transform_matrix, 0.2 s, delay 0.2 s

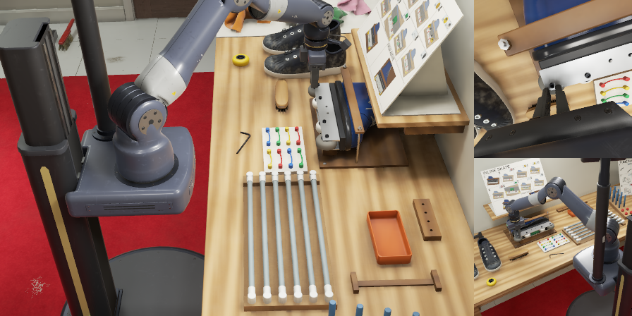R 520 365 94, -1 1 -100, -1 -100 -1, 13. Base. Camera 326 -1271 1144, -2 78 -63, 100 0 -4
matrix: 1.000 -0.007 -0.007 0.520 -0.007 -1.000 0.009 0.365 -0.008 -0.009 -1.000 0.094; gripper: 0.013
base: 0.000 0.000 0.000

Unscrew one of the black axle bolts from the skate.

matrix: 1.000 -0.008 -0.013 0.543 -0.008 -1.000 -0.001 0.358 -0.013 0.001 -1.000 0.093
